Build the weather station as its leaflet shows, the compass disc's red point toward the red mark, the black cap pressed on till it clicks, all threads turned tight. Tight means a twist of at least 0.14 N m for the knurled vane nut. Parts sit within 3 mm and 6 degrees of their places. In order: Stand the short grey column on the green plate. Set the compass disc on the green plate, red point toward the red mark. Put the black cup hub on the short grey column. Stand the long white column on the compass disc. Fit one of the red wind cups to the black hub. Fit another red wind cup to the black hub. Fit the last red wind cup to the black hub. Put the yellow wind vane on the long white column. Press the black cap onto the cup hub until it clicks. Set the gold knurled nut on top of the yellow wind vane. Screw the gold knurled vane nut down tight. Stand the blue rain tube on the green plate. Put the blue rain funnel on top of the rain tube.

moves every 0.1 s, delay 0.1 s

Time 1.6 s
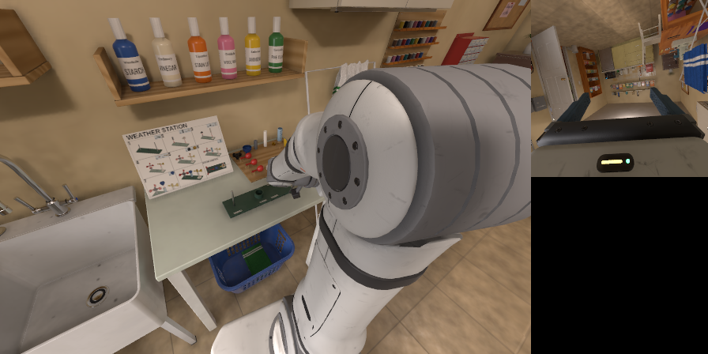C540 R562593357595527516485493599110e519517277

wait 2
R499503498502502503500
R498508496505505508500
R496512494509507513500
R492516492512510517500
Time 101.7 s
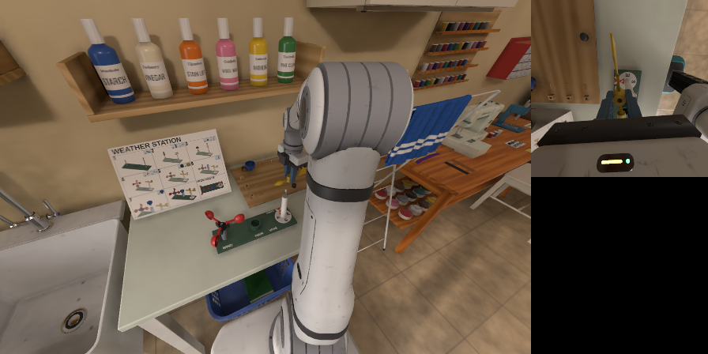C540 R518619386500600500550500414021e519520302

R494501484500506501500
R497502492
hold
hold
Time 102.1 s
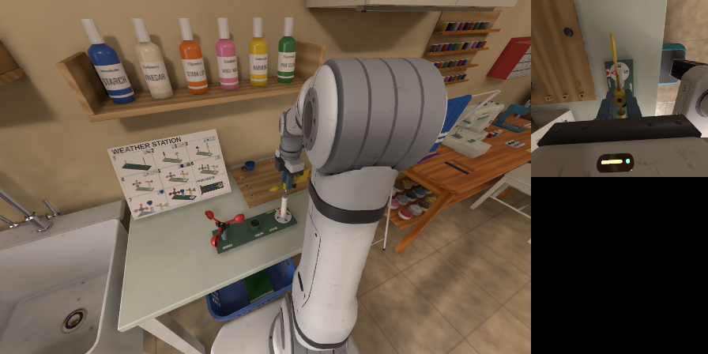C540 R515619378499600500541500409021e519519294

hold
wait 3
R500503500500500499500
R500506500
R500507500
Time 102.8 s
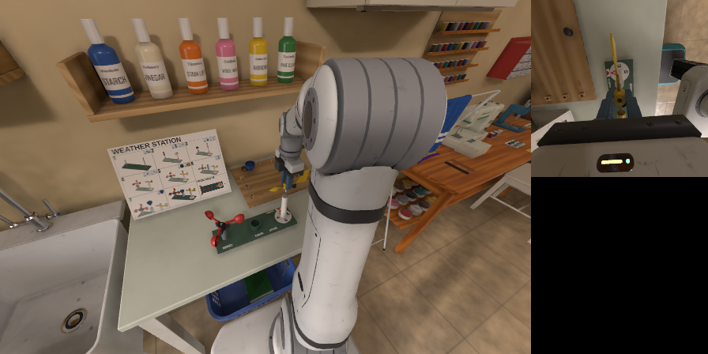C540 R515619378500600500541500409021e519519295

R500506500
hold
hold
hold
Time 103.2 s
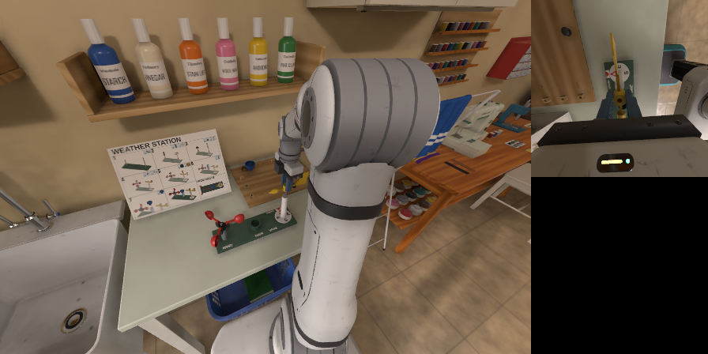C540 R515621378500600500541500409021e519519296

R500506500
R500513500
R500516500
R500515500
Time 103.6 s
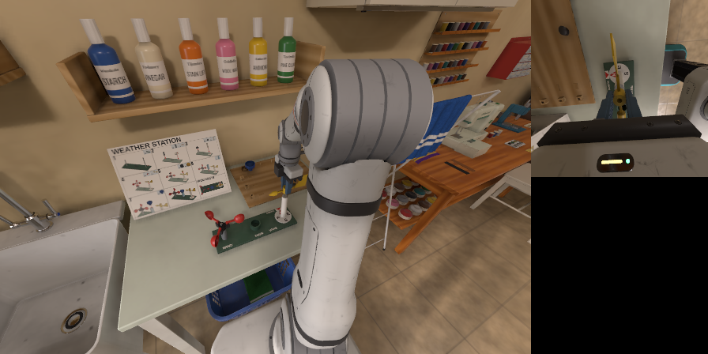C540 R515625378500600499541500409021e518519297

R500512500
R500509500
R500504500
R500501500
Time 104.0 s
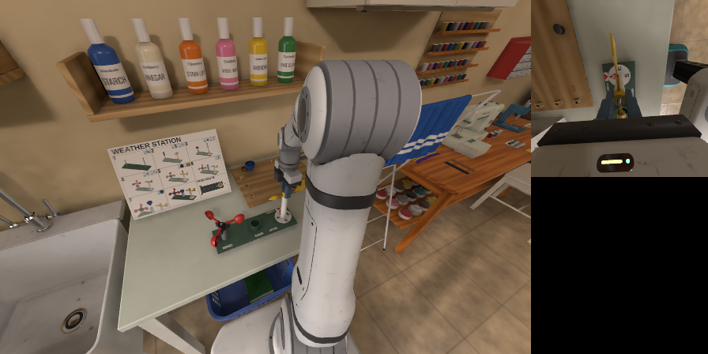C540 R515630378500600500541500409021e518520300

hold
hold
R500500500500500500510
hold
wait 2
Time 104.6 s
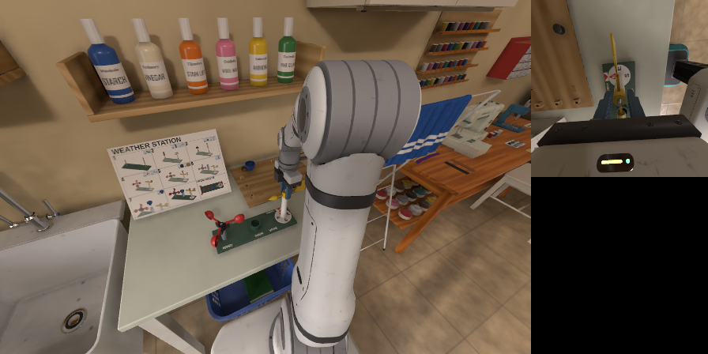C540 R515630378500600500541500409031e518520300

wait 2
R500492500
R501483501
R502473504501498499500
R504469511501496497508
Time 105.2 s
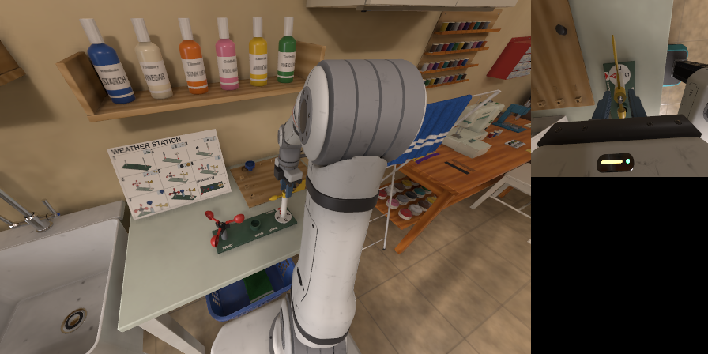C540 R515627378500600500541500409031e518520298

R509481527502494494500
R513500541504492492500
R514518547505489491500
R514529544506488490500
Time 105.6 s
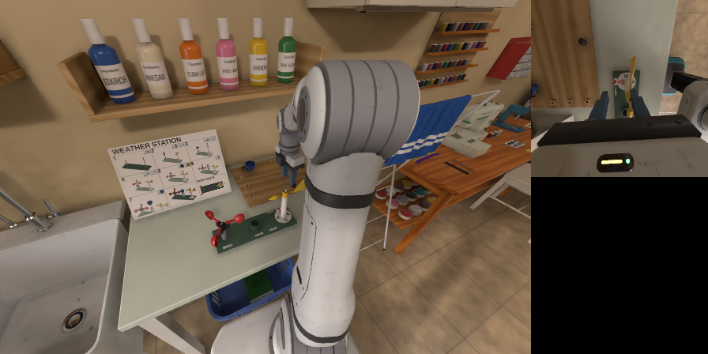C540 R519619389507600504549500413039e518521303

R514535541507488490500
R513538539508487490500
R511541537508488491500
R510541534508489492500
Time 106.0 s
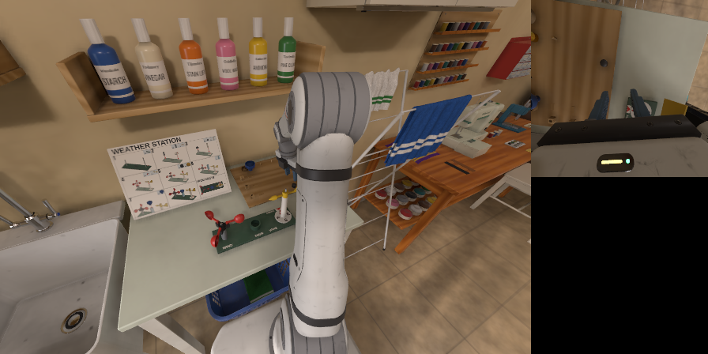C540 R525633407520597515564499423039e517527319

R509539529507490494500
R508534523506492496500
R506525516504495497500
R504517510503498498500
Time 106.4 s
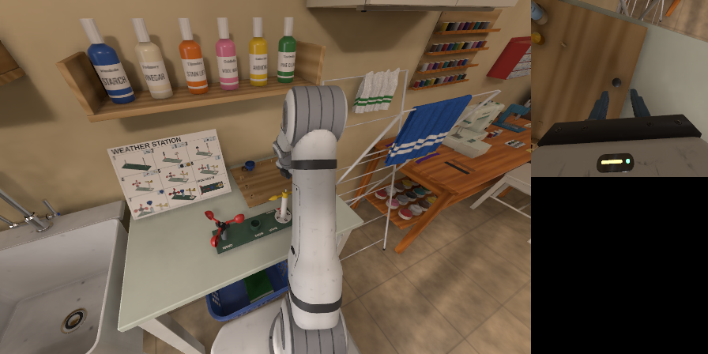C540 R529650420526593528574500433039e517535333

R502509504502499499500
hold
hold
hold
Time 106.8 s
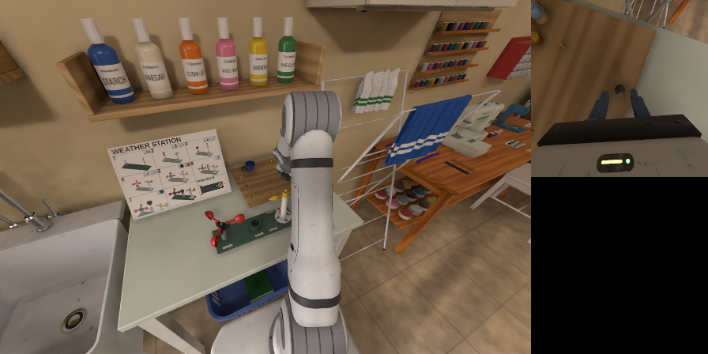C540 R530654423527591531576500435039e517537336

hold
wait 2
R502508502
R504515505
R504516506
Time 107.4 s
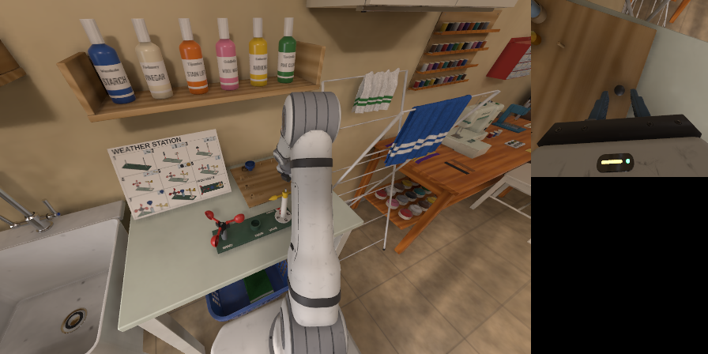C540 R530657423527591531575500434039e517538337

R503512504
R502505501500500500500
R501501500
hold
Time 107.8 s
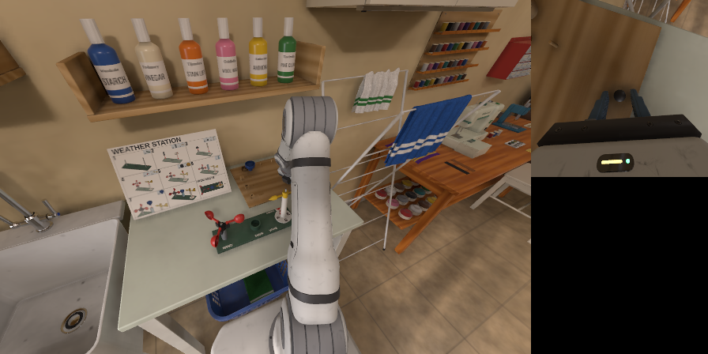C540 R532661425527591530576500434039e518541341

R500500500500500500461
hold
hold
hold
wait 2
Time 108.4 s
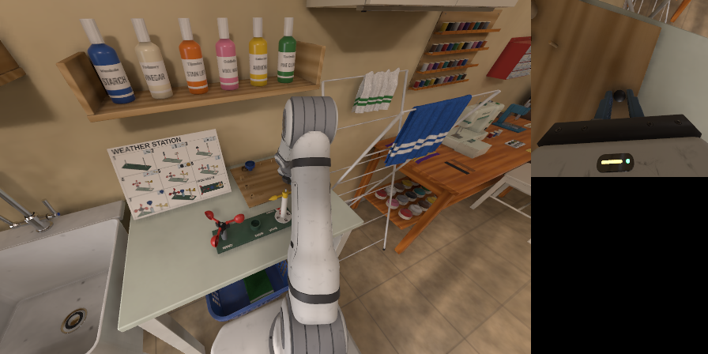C540 R532661425527591530576500434021e518541341

hold
hold
R498493499
R493485497500499500500
R479480490500497500500
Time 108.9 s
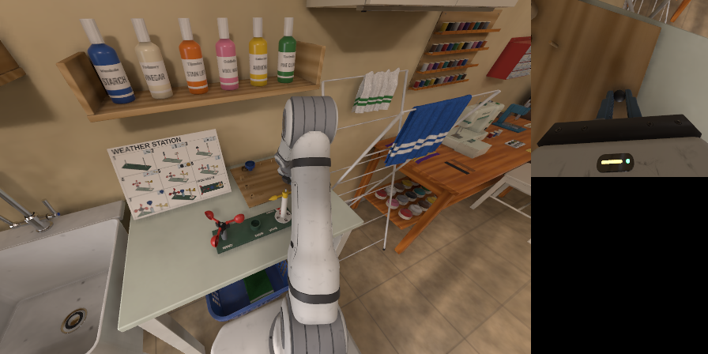C540 R531659424527591530576500435020e517539339

R464479483500495500500
R454480476500493500500
R450481471499491500500
R450483467499489501500
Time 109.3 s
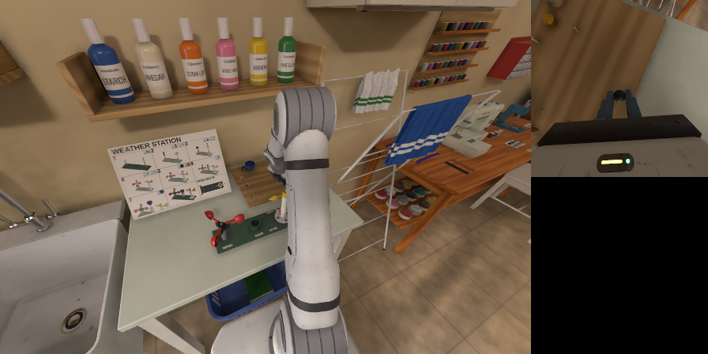C540 R515650416524591533581500441020e510532328

R450485464500489501500
R452486462500488500500
R454486461499488500500
R456487459499488501500
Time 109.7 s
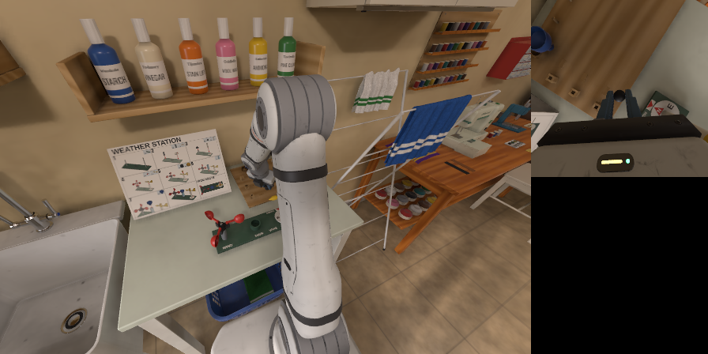C540 R496644403519591536589500454020e506527317

R457488456500488501500
R458488454500488500500
R460489453499488500500
R463491451499489501500
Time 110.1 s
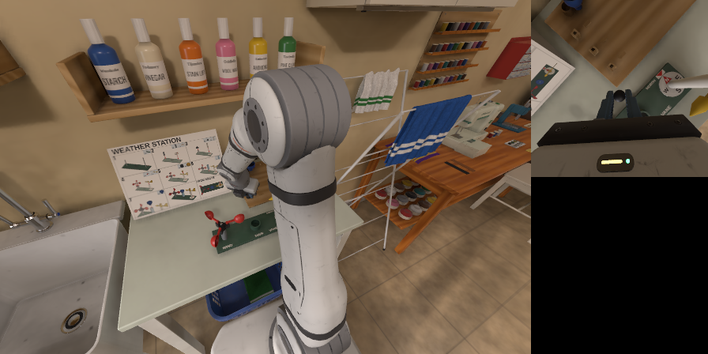C540 R477638384512591539596500471020e504521302

R466492449499490501500
R471493452499492500500
R476496458499494500500
R484501470499496501500
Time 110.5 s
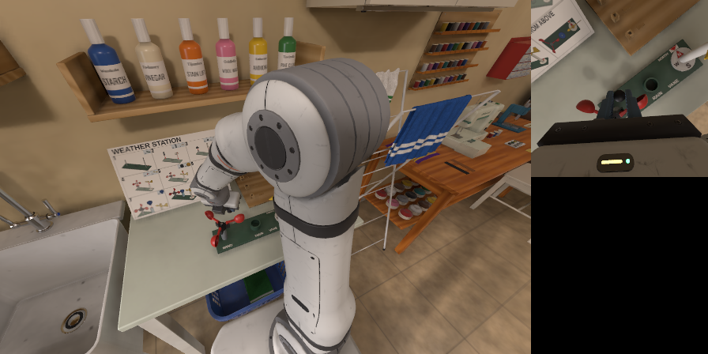C540 R461634360506591541599499486020e507518287

R491505480499498501500
R496504491
hold
R500500500
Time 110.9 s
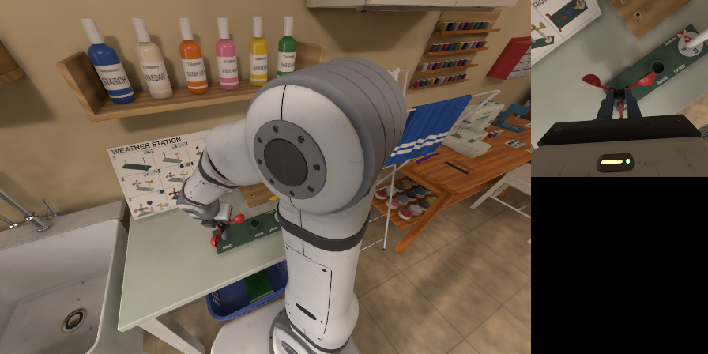C540 R458635353504592540599500489020e508518286

R500499500500499500500
hold
hold
hold
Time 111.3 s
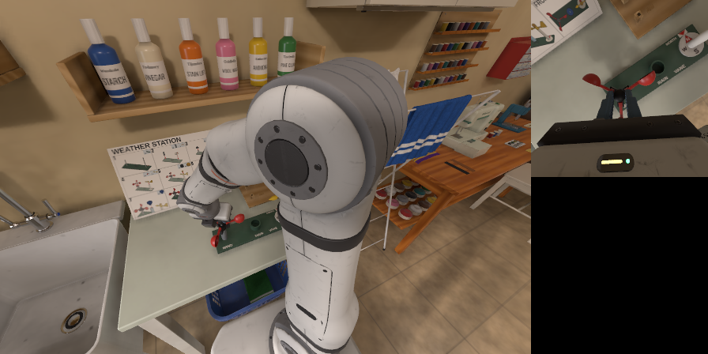C540 R458635353504592540599500490020e508518285

R500504500
R500507499
R499507500
R500505500
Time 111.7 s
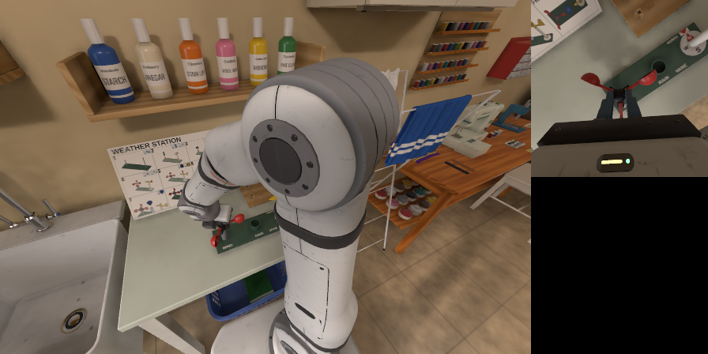C540 R458637353504592540599500490020e507518286

R500503500
hold
hold
hold
R500503500
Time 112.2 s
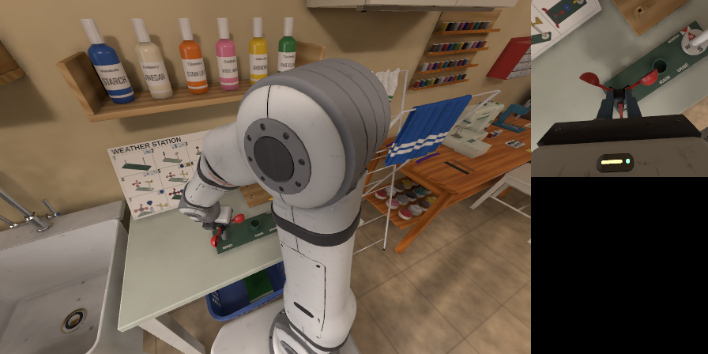C540 R458638353504592540599500490020e506518287

R500506500
R500507500
R500507500
hold
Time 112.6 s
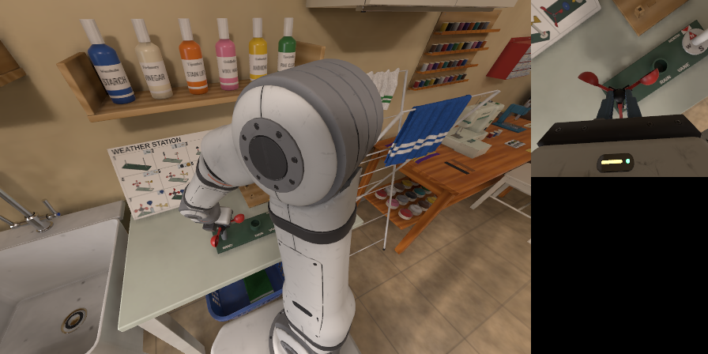C540 R457640353504591541600500490020e504519288

R500507500
R500507500499501500500
hold
hold
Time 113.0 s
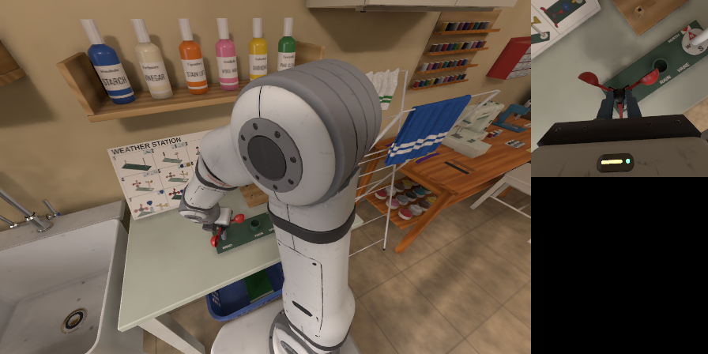C540 R457640353505591541599500489020e504519288

R500503500
R500498500
hold
R500497500
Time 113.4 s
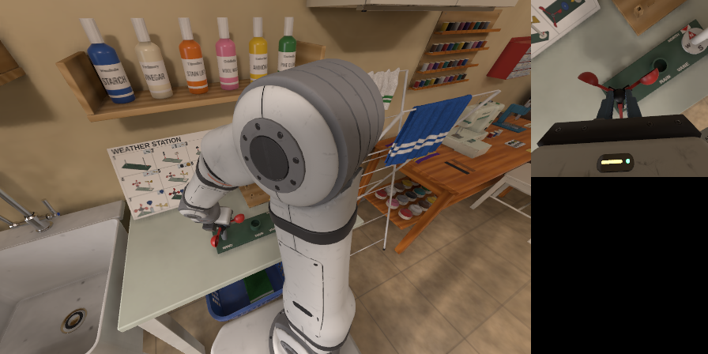C540 R458640353505592540599500489020e505519287

hold
hold
R500499500
R500500500500500500510
hold
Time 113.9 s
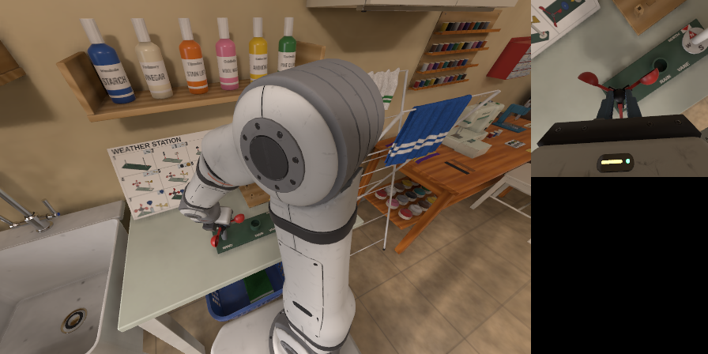C540 R458640353504592540599500489020e505519288

hold
hold
hold
hold
R500493496
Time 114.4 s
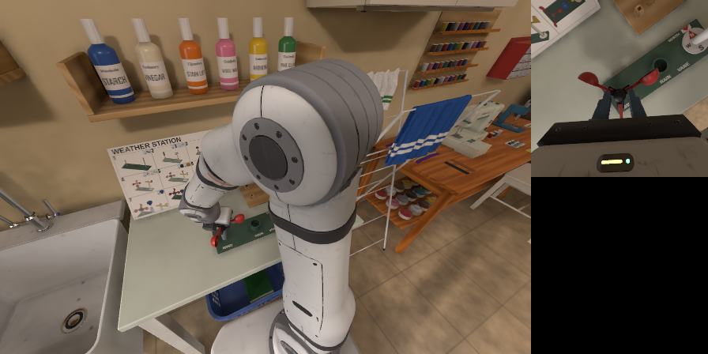C540 R458640353504592540599500489030e505519288

R500484494
R503477498
R509475508500500500512
R518482528500499500500
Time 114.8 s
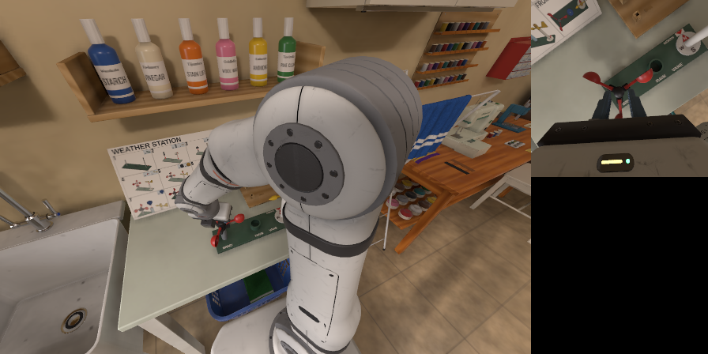C540 R459631353504592540599500489030e511517283

R525492545
R528500555
R528504557500499499500
R529507557
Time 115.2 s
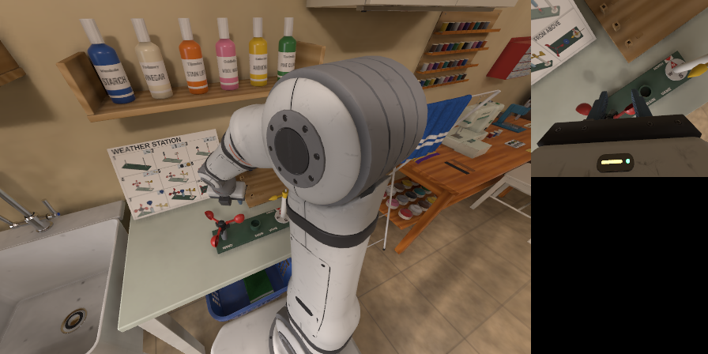C540 R469629372503592539600500491042e511518287

R529509558500499500500
R528511558500499500500
R528511558500499500500
R528512557
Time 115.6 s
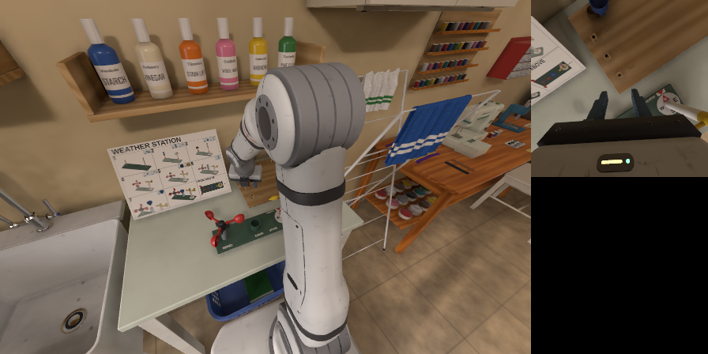C540 R481633397503592538600500492042e508521303

R528513557500498499500
R528513557
R528514558501499500500
R527514558501499500500
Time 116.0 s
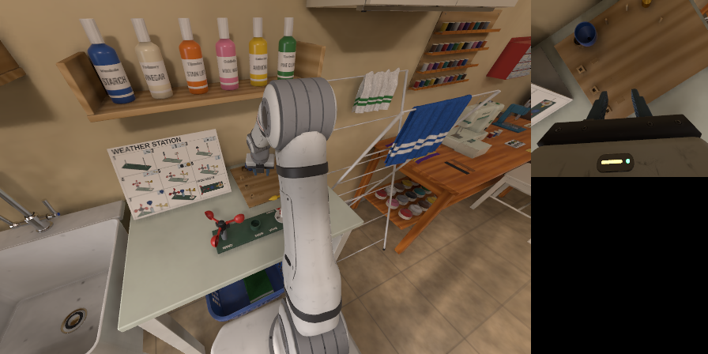C540 R493638421502593538600500495042e508529322

R527515557500499500500
R527516557500499500500
R527516557500499500500
R526516557500499500500
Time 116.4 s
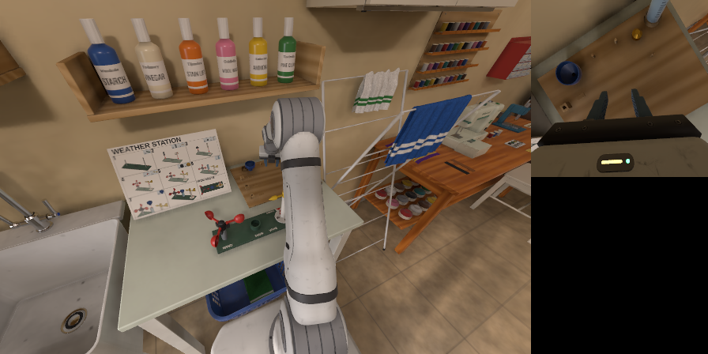C540 R505645446501593537600500496042e512542341

R525517555
R523517549501499500500
R519516542
R513513530
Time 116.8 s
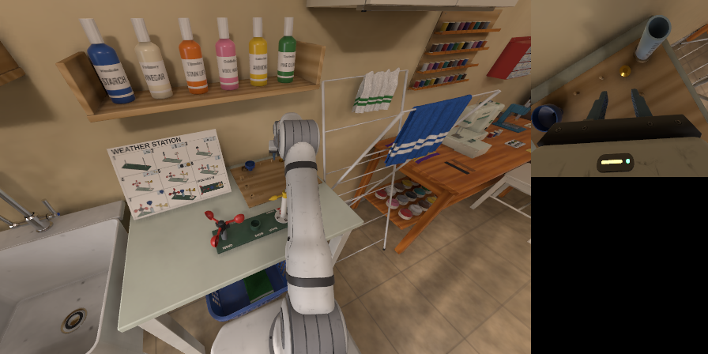C540 R516652468501593537600500498042e517560358

R507511519
R503506508
R501502502
hold
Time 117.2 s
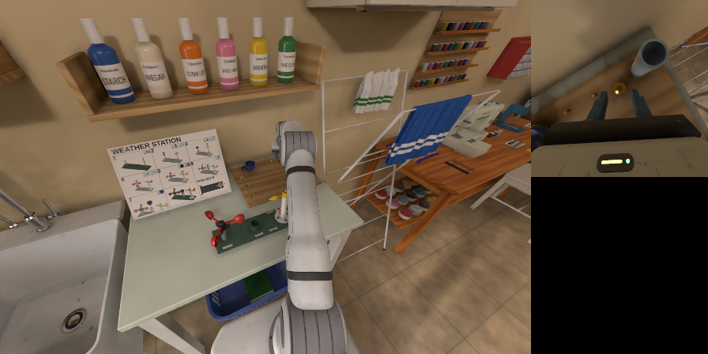C540 R518655475501593537600500498042e519571365

hold
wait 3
R500507503
R501515507
R501517507499499500500
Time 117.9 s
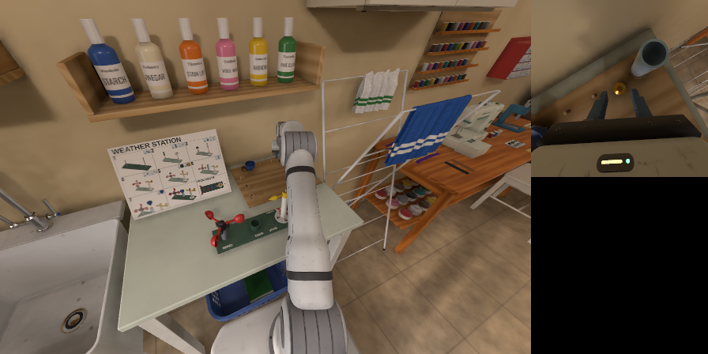C540 R518656476501593538600500498042e519572366

R501512505
R500505502
hold
hold
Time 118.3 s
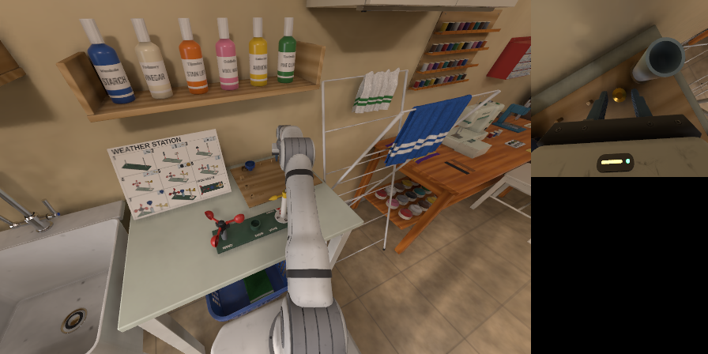C540 R519662478501593537600500499042e519578368

R500500499500500500460
R500500499500500500460
R500500500500500500460
hold
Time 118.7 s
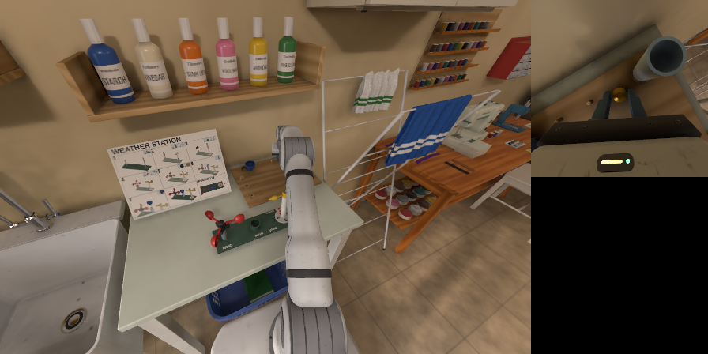C540 R519662478501593537600500499027e519578368

hold
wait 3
R500492499
R500483497
R500471486
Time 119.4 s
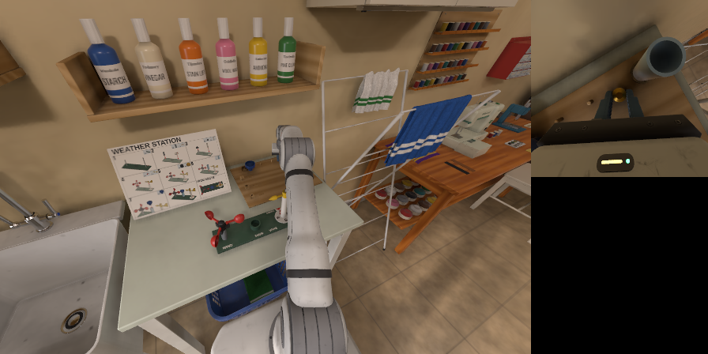C540 R519661478501593537600500499025e519577367

R499463472
R498460458
R498464448
R498470443
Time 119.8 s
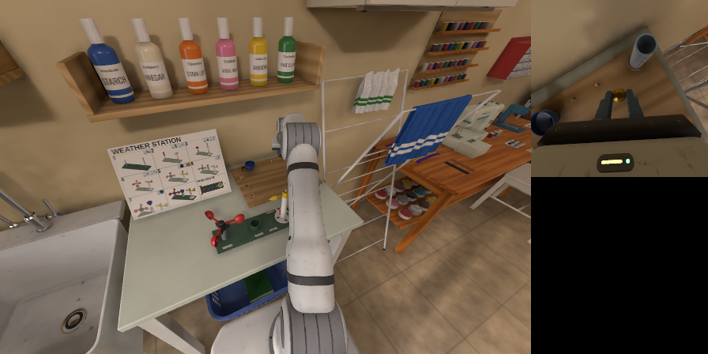C540 R518647467501593538600500499025e519560358

R498473440
R497475439
R497477439
R497479438
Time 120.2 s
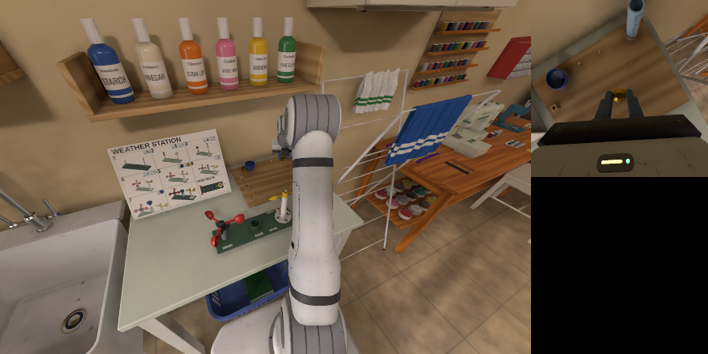C540 R517633439501593538600500499025e518533331

R497480438
R497481438
R497482437
R498483437
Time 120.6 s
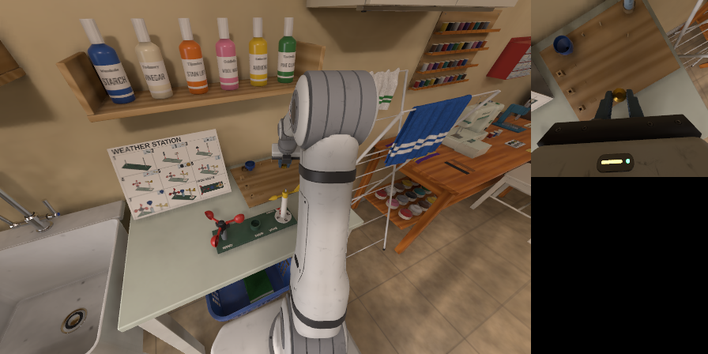C540 R516626415501593538600500499025e518524312

R498485438
R498488444
R498492453
R498497466
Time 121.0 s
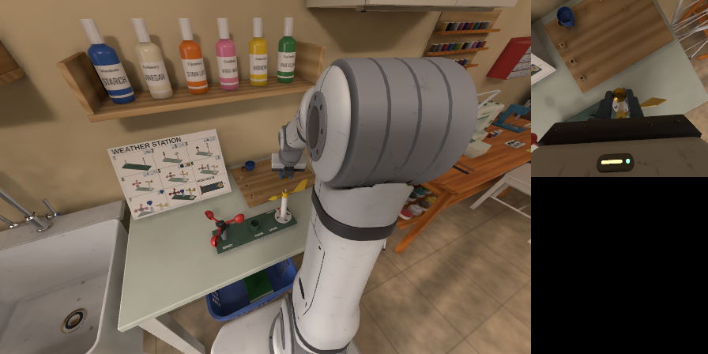C540 R515619386501593538600500499025e519517281

R499502479
R499502491
hold
R500500500
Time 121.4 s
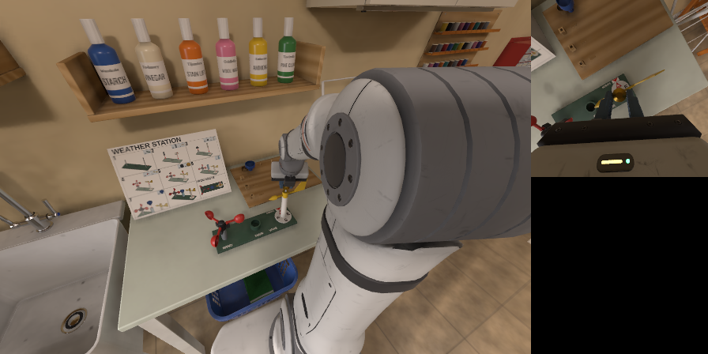C540 R515619378501593537600500499025e519517276

hold
hold
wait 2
R500502500
R500505500
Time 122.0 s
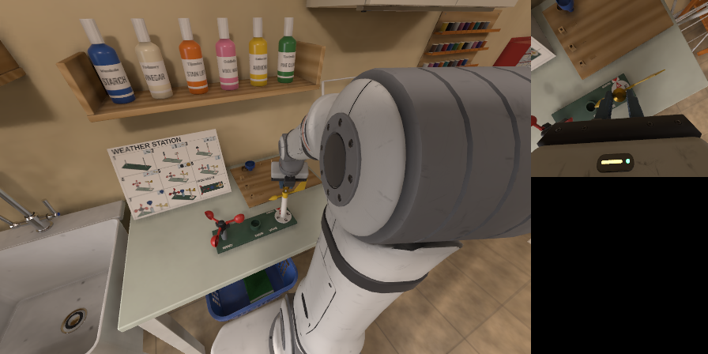C540 R515619378501593537600500499025e519517276

R500506500
R500505500
hold
R500502500
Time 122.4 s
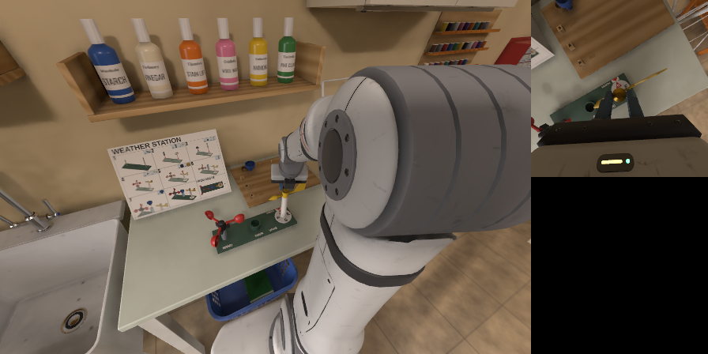C540 R515621378501593537600500499025e519517277

hold
hold
R500501500
R500502500
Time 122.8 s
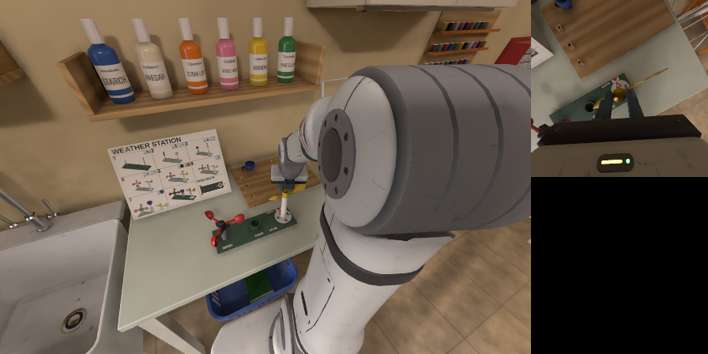C540 R515622378501593537600500499025e519517278

hold
hold
R500500501500501500510
R500500501500501500507
hold
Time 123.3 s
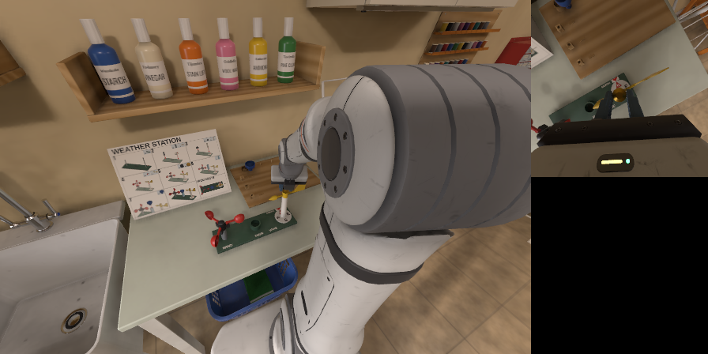C540 R515622378501593537600500498026e519517278

hold
R500500499499499500500
R500501500495499500500
R500501500492500500500
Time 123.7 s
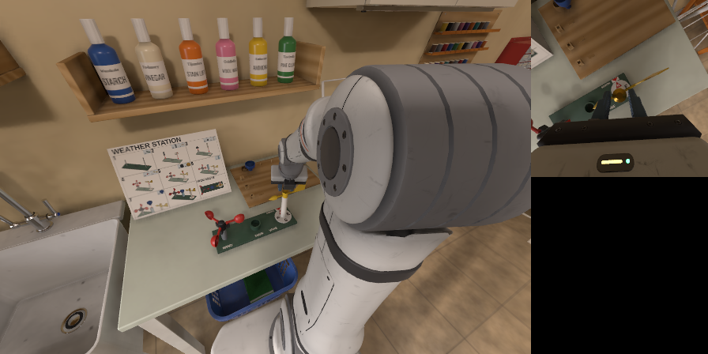C540 R515622378501593536600500498032e519517278

R500501500490500500500
R500501500489500500500
R500500500488500500500
R500501500488500500500
